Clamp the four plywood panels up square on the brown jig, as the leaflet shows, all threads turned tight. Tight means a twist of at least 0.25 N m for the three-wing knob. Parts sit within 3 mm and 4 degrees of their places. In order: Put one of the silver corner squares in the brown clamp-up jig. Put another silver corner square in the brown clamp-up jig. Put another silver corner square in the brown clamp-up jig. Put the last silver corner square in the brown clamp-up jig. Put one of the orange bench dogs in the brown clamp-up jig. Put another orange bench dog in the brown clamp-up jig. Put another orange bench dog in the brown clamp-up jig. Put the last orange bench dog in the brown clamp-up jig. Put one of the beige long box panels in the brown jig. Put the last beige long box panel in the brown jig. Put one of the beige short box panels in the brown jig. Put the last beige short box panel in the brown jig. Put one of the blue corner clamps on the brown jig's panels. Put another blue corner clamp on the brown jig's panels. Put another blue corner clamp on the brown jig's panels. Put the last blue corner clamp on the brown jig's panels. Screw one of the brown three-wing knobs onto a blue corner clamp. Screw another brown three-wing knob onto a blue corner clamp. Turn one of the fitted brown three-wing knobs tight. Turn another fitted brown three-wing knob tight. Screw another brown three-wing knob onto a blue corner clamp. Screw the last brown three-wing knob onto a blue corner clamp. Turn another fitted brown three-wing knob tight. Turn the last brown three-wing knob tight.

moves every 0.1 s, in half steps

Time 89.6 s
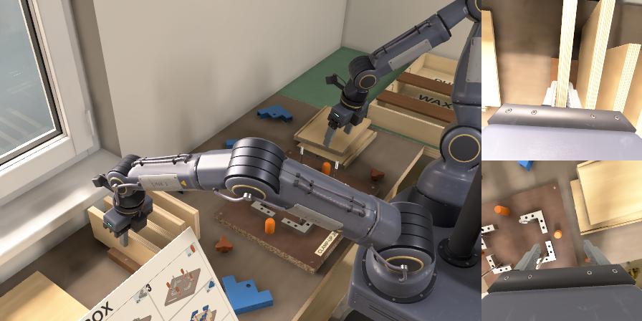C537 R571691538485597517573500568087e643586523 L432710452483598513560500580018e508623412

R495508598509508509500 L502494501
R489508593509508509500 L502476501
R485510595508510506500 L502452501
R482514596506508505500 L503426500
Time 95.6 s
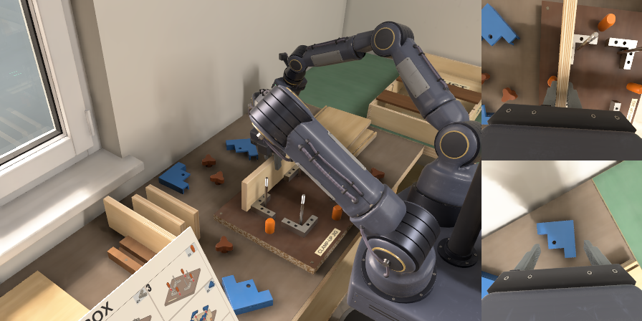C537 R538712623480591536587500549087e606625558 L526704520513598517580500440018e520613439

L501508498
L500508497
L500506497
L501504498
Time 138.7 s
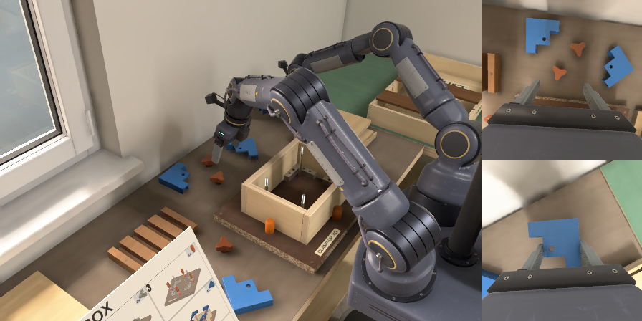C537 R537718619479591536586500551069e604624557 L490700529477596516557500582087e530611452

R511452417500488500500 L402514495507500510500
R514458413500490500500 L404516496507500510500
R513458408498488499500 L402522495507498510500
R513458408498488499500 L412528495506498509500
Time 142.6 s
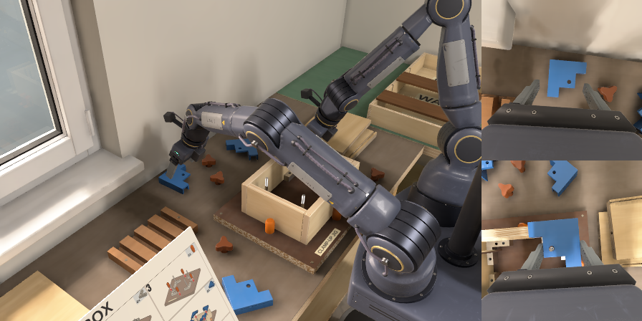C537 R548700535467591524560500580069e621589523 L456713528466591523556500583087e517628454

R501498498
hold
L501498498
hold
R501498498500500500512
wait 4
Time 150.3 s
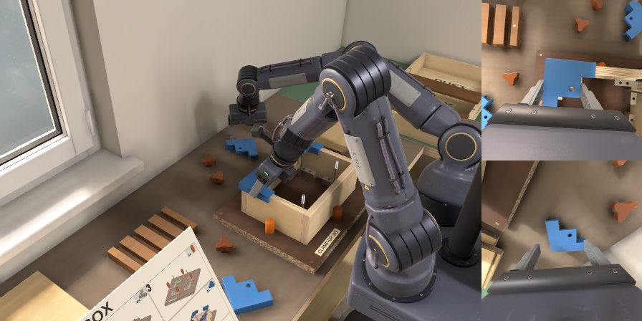C537 R506713568498598520401501487087e582635545 L515700491467591525560500580069e548588426

hold
hold
hold
L503498500
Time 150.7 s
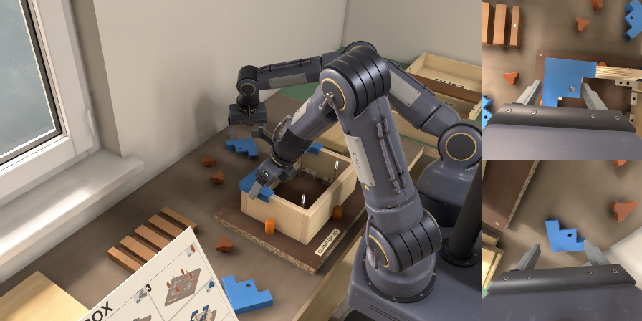C537 R506713568498598520401501487087e582635545 L515700491467591524560500580081e548588426

R501502498 L503496500
R502516501502498501500 L503480500
R499534504 L501462496
R499548504 L498444479498506496500
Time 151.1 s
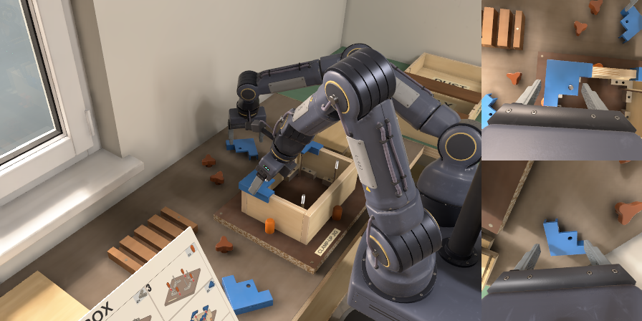C537 R506718569497598520401500486087e582637546 L515695490468592524561500579081e549587422

R499550504502500501500 L492438457495512494506
R500542503 L488462432491518491500
R502530501500500500467 L486496413489524487500
R502518501 L484520407488526486500
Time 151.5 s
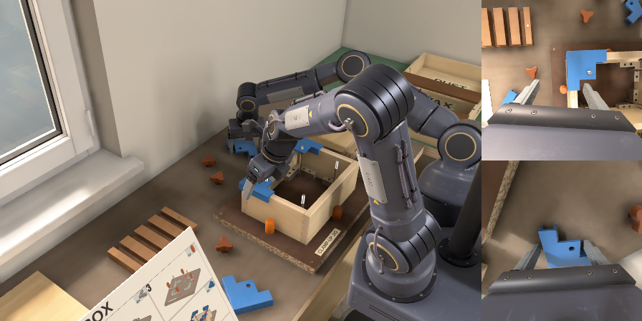C537 R505727569498598521401500486087e580642546 L512689474479595522572499570087e551586405

L483532408488526489500
L485540412487524491500
L485544412486524492500
L484544414486524492500
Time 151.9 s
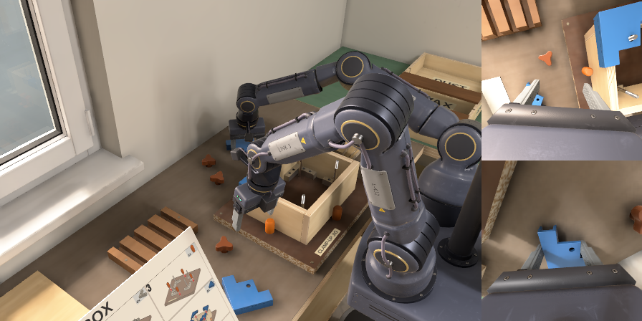C537 R505727569497598521401500486069e580642546 L509697457489598517582500557087e550587400

L484544414486524492500
L482544410484526491500
R501494498 L484540414485524494500
R503478500 L486538418486522495500
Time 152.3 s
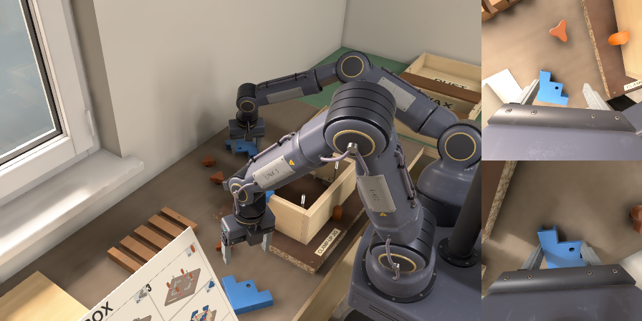C537 R505727569497598521401500486069e580642546 L504708436498600506592499539087e545590399

R503458500 L487532429488518496500
R504432498 L491522449490514497500
R508414493500502500500 L494514468493510500500
R517406487500504500500 L499506484
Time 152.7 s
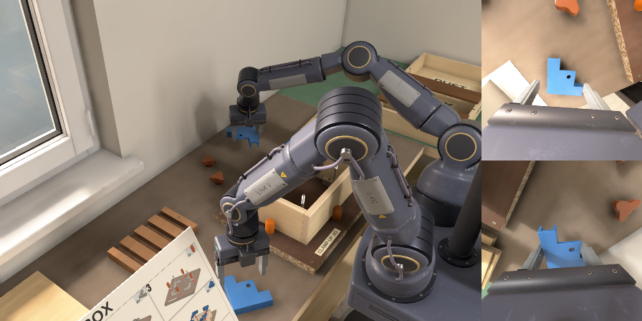C537 R506711568497598521401500487069e582635545 L502713426500600500595500530087e541592398

R523404482500508500500
R532412474500510500500
R542420466500512500500e540442497
R553432457500518500500e547442497
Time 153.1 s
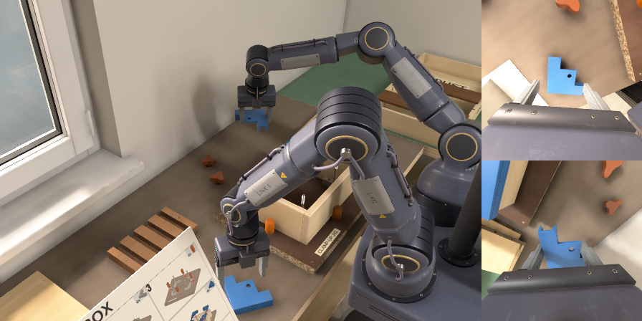C537 R514692562499598521400500495069e590621544 L502713425500600500595500530087e541592398

R564442450500522500500
R568460443500522500500
R572476439500522500500
R576486437498524499500
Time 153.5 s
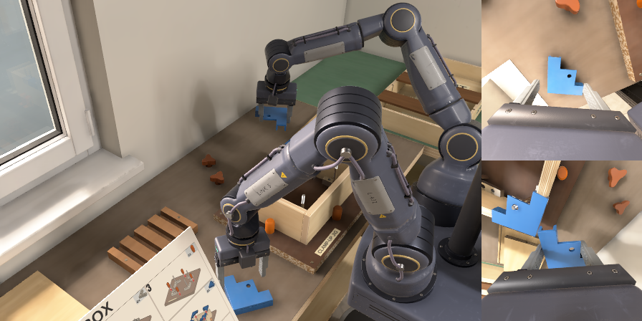C537 R527685551501598522401499510069e602608541 L502713425500600500595500530087e541592398

R577490435498526499500
R576494437500526500500
R576494437500524500500
R576494437498524499500
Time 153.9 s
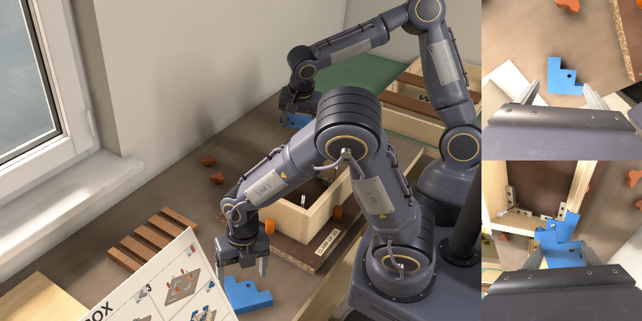C537 R545683535506598521405499531069e613598536 L502713425500600500595500530087e541592398

R577494435498526499500
R576496434498526499500
R576500434500526500500
R576510437500524500500
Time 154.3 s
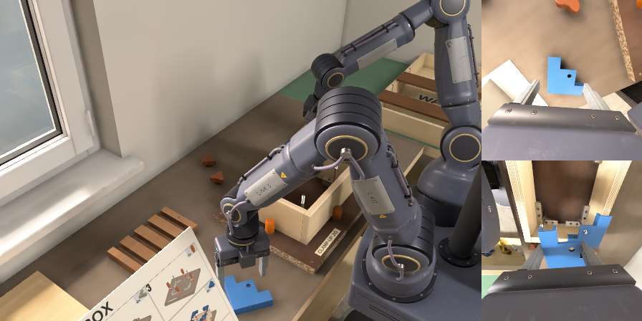C537 R562683521509598519413499549069e622592531 L502713425500600500595500530087e541592398

R573522437498524499500
R559534449498520499500
R540544465500514500500
R523542482
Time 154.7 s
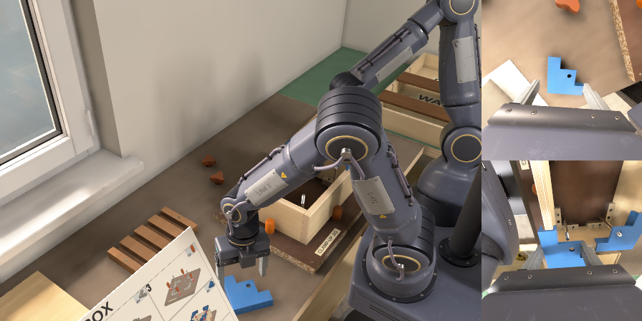C537 R573692512512598518420499560069e625589528 L502713425500600500595500530087e541592398

R510532493498502499500
R502514497
hold
hold
hold
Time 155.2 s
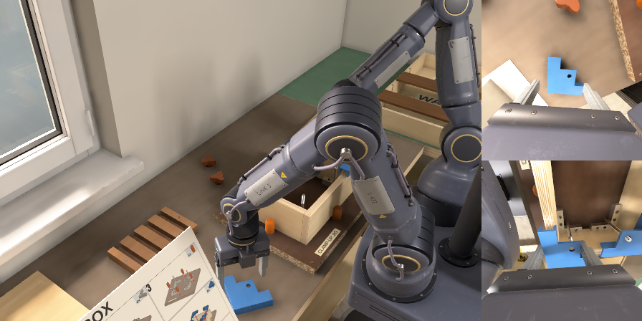C537 R573695511513598517420500560069e623590528 L502713425500600500595500530087e541592398

R502500501
R502504501
R502508501
R500508503502502501500
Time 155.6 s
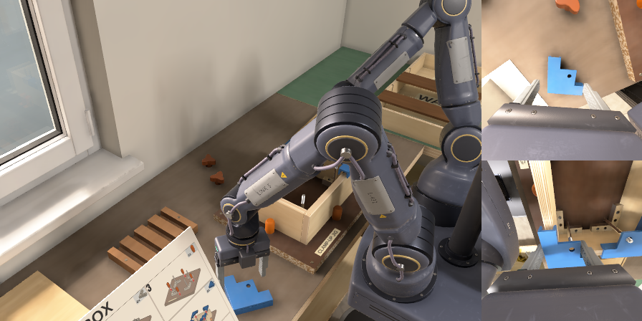C537 R573696511513598517420500560069e622591528 L502713425500600500595500530087e541592398

R500508503
R502508501
R503508500
R503508500
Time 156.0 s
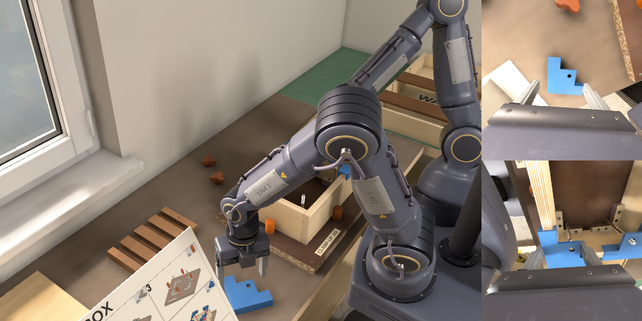C537 R573698512512598517420499560069e620591529 L502713425500600500595500530087e541592398

R503508500
R501508498
R500508500
R502508501
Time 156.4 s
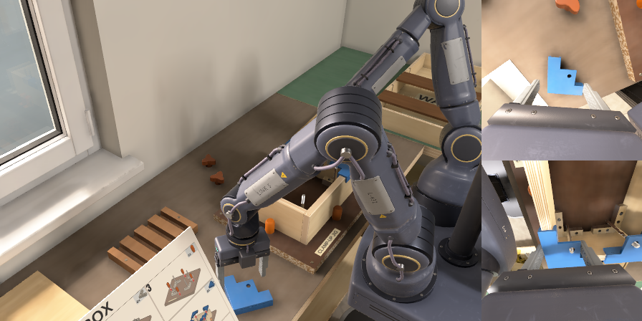C537 R573700512512598517420500560069e619592529 L502713425500600500595500530087e541592398

R503506500
hold
hold
R503498500
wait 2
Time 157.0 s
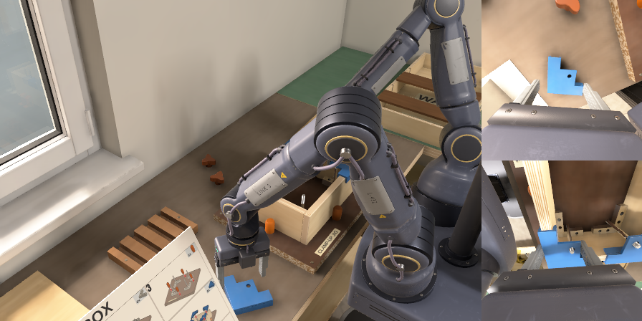C537 R573701512512598517420499561069e618592529 L502713425500600500595500530087e541592398

hold
R502500501500500500512
hold
hold
hold
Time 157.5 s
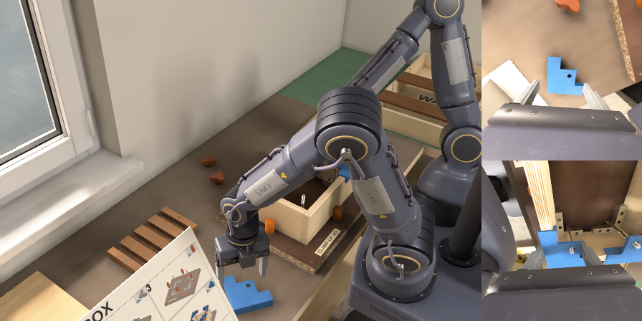C537 R573701512513598517420500561073e618592529 L502713425500600500595500530087e541592398

hold
hold
R501494498 L502504501
R501478498 L500522503
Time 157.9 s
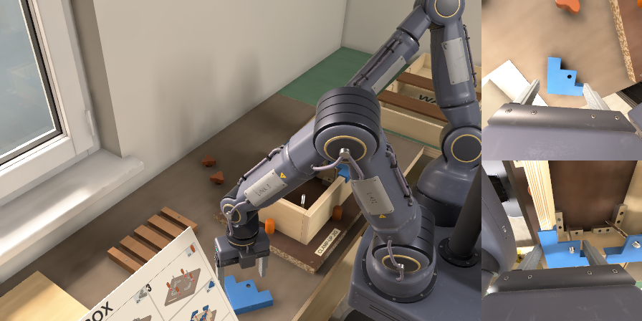C537 R573700512513598517420500561081e619592529 L502714426500600500595500530087e540592399

R506462502499502502500 L500540503
R516450512496508502500 L502550501
R532452524495516504476 L502550501
R553476536494526505500 L502540501
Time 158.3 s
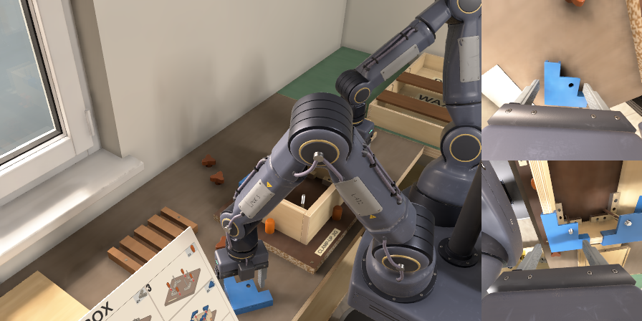C537 R578690515511598513426499567081e630588527 L502725426500600500595500530087e532597403

R567502547491534509500 L501526498500500500467
R572516550492536511500 L503512500
R574520551493536510500
R569524551493536510500
